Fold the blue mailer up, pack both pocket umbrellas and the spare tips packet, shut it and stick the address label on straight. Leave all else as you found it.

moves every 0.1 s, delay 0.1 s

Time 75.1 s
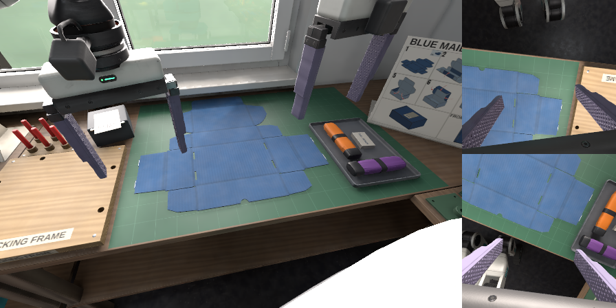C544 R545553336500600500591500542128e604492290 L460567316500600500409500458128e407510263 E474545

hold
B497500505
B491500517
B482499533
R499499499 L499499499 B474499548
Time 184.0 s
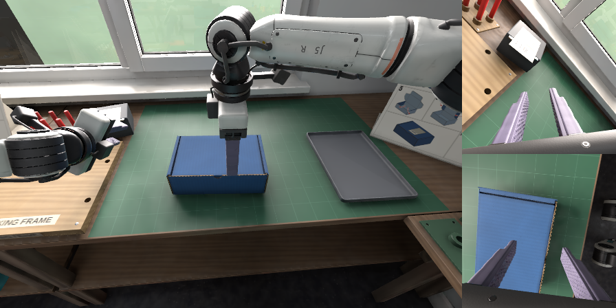C543 R500586342500599510502510401079e569520304 L420587366492552585547427549038e372529262 E495543

R524497549507500500500 L465501511503483475500e490517484
R524498548507500500492 L466502513503484475500e492517487
R520499540507500500492e504501500 L470505517503484476500e497521494
R514499529505500500492 L475510521503485478500e501524501
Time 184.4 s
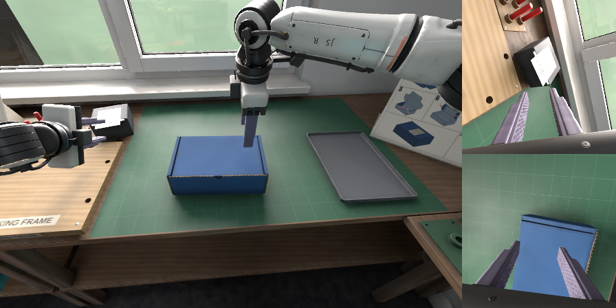C543 R511585362500598520502520402063e572521304 L405588371490552585503415552038e368536256 E495543

R507499515503500500492 L482515524502491486500e505525507
R501500505501500500492 L489516524e508521512
R500500500501500500492 L496510514e506511509
R500501499500500500492 L500503505e502504503
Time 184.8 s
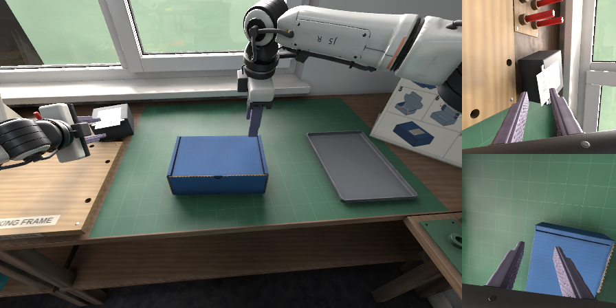C543 R514584368500597524502524403047e572522304 L398594381490552585482415550038e369546259 E495543

R500499500500500500492
R500500500500500500492
R500500500500500500492 L501500500500500500500
R500500500500500500492
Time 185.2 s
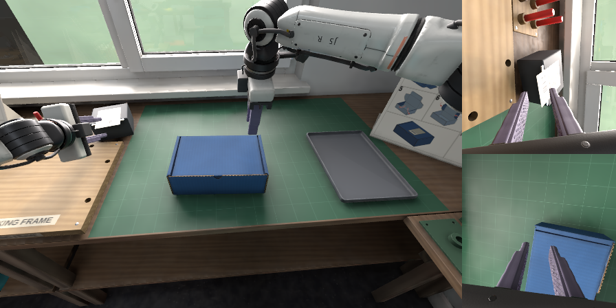C543 R514584368500597524502524403031e572522304 L398594382490552585483415550038e370547259 E495543

R500500500500500500492
R500500500500500500492
R500500500500500500492
R500500500500500500492
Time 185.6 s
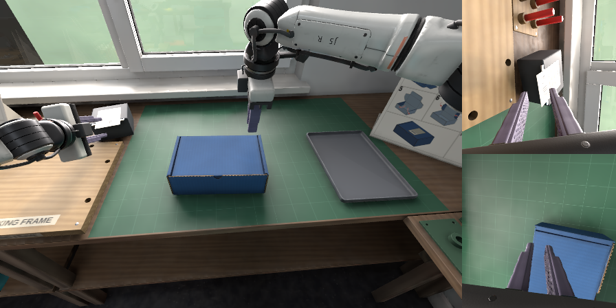C543 R514584368500597524502524403015e572522304 L398594382490552585483415550038e370547259 E495543

R500500500500500500493
R500500500500500500495
R500500500500500500497
L499501502
